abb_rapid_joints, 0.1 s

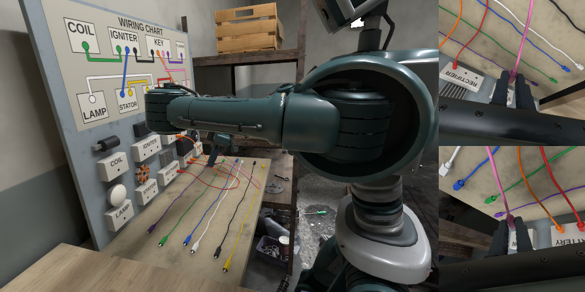R joints 83 43 -104 93 -137 74 -104, 585 -292 94, 51 -36 -78, 27 93 -25, 13. L joints 93 9 -98 101 71 -92 125, 445 -11 174, 36 15 -92, -52 85 -6, 13. Torso joints 464. Base. Camera 51 579 471, 49 -81 -32, -87 -50 -6
T_ROB_R: MoveAbsJ [82.7,43.2,-103.9,93.1,-137.3,73.7,-104.1], vmax, fine, tool0;
T_ROB_R: g_MoveTo 12.9;
T_ROB_L: MoveAbsJ [93.2,8.6,-97.6,100.8,70.8,-92.4,125.0], vmax, fine, tool0;
T_ROB_L: g_MoveTo 12.9;
Set_torso [464.0];
Set_base [0.0,0.0,0.0];

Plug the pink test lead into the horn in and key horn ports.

T_ROB_R: MoveAbsJ [82.5,41.3,-103.9,90.6,-137.2,73.0,-105.5], vmax, fine, tool0;
T_ROB_R: g_MoveTo 0.0;
T_ROB_L: MoveAbsJ [93.3,7.9,-97.3,99.4,69.4,-91.1,123.3], vmax, fine, tool0;
T_ROB_L: g_MoveTo 0.0;
